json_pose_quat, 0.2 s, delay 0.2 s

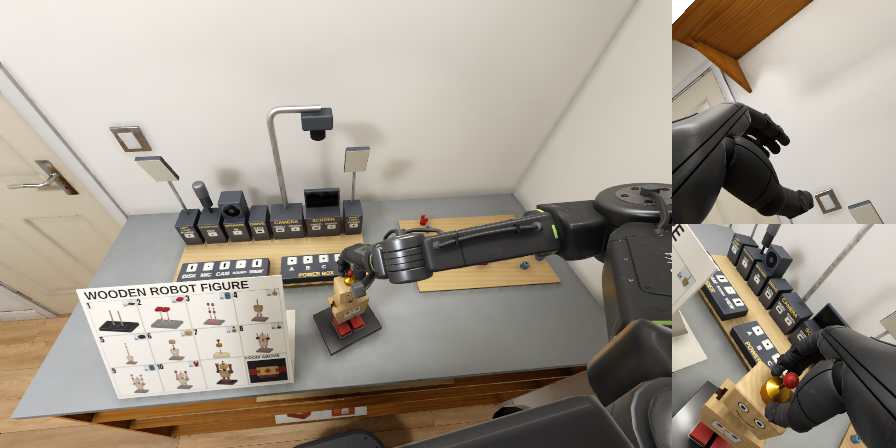R 422 -113 1083, -4 11 -99, 95 30 0, 24, tips 9 21 104, 21 58 106, 5 58 105, -8 36 47, -19 35 43. L 461 362 1430, 78 -19 -59, -62 -13 -77, 50, tips 13 -8 104, 17 -71 106, 3 -70 105, -11 -71 102, -23 -72 92. Base. Head -12 48. Camera 130 -16 1600, 65 -14 -74, -21 -98 0
{"right": {"position": [0.422, -0.113, 1.083], "rotation": [0.047, -0.590, -0.805, -0.032], "gripper": 0.024, "thumb": [0.009, 0.021, 0.104], "index": [0.021, 0.058, 0.106], "middle": [0.005, 0.058, 0.105], "ring": [-0.008, 0.036, 0.047], "little": [-0.019, 0.035, 0.043]}, "left": {"position": [0.461, 0.362, 1.430], "rotation": [0.228, -0.643, 0.619, -0.389], "gripper": 0.050, "thumb": [0.013, -0.008, 0.104], "index": [0.017, -0.071, 0.106], "middle": [0.003, -0.070, 0.105], "ring": [-0.011, -0.071, 0.102], "little": [-0.023, -0.072, 0.092]}, "base": [0.000, 0.000, 0.000], "head": [-0.217, 0.837]}

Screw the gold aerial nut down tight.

{"right": {"rotation": [0.055, -0.385, -0.921, -0.025], "gripper": 0.029, "thumb": [0.011, 0.018, 0.104], "index": [0.020, 0.061, 0.106], "middle": [0.005, 0.060, 0.105], "ring": [-0.008, 0.034, 0.052], "little": [-0.018, 0.034, 0.047]}, "left": {"rotation": [0.229, -0.643, 0.619, -0.388], "thumb": [0.012, -0.008, 0.104], "index": [0.018, -0.071, 0.106]}}
